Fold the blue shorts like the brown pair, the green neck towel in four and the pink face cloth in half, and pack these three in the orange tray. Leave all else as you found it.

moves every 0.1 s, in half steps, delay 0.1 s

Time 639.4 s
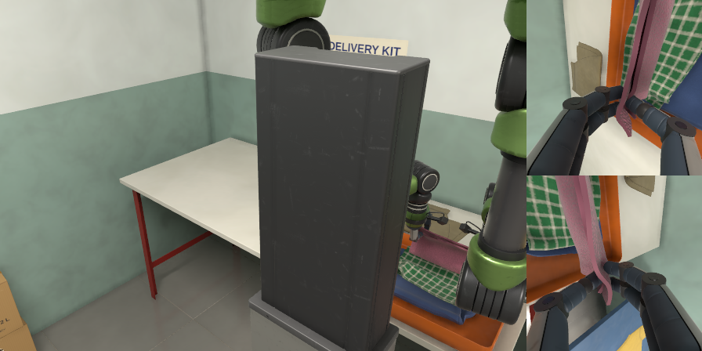C526 R658677479544574551549433556000t500479643i512496644m488496645e596626387 L619676513544574551451567444000t500521643i512504644m488505644e522626463

hold
hold
hold
hold
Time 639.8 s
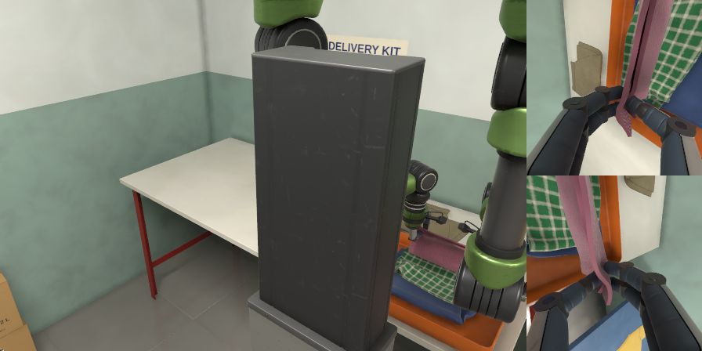C526 R657676480544574551548433556000t500479643i512496644m488496645e596626388 L619676513544574550451567444000t500521643i512504644m488505644e522626463

hold
R498502498 L498504498
R499508496500500502500 L496508498500500502500
R497516494498500504500 L497516496498500502500
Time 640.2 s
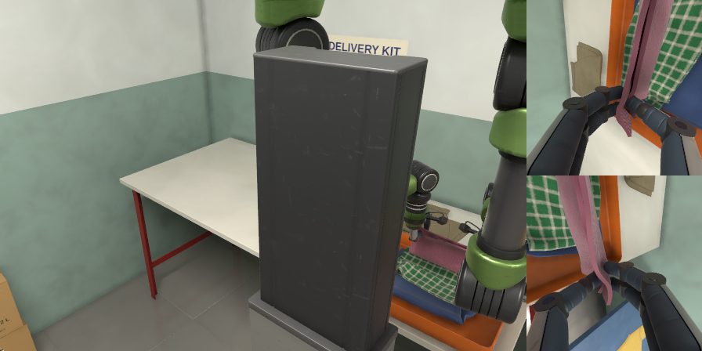C526 R657677480544574551548433556000t500479643i512496644m488496645e596626388 L619677513544574551451567444000t500521643i512504644m488505644e522626463

R497522492 L499522494498500504500
R497528492496502503500 L499530492496500503500
R495534489496502503500 L497534492496502503500
R493538489493502505500 L493536491493502505500
